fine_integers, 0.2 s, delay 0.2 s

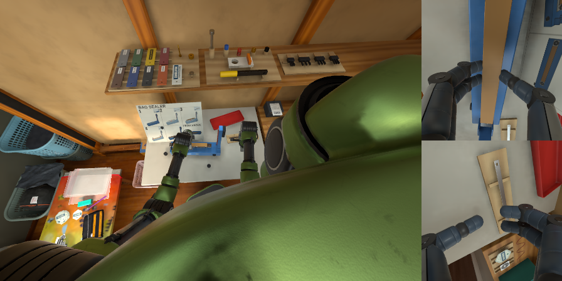R 336 -393 112, 35 -24 -91, 80 -43 42, 22, tips 0 -20 130, 12 19 131, -12 19 130. L 473 -71 111, 0 0 -100, 88 -48 0, 19, tips 0 18 144, 12 -19 146, -12 -18 146. Base. Head -27 66. Camera 85 -29 997, 36 -19 -91, -46 -89 0
33557,-39328,11224,23617,13893,2571,2196,0,-1996,12964,1152,1906,13084,-1151,1914,13044,47320,-7084,11098,27025,16019,35,1931,0,1788,14379,1152,-1862,14605,-1151,-1844,14641,0,0,0,-4768,11519

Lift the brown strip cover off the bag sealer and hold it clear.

29953,-33069,10378,21877,17263,2405,2191,0,-2003,12979,1152,1936,13098,-1151,1897,13069,50452,-2097,12559,24279,17892,826,466,0,-1093,12893,1151,629,13526,-1152,750,13469,-4,16,1,-4765,11518
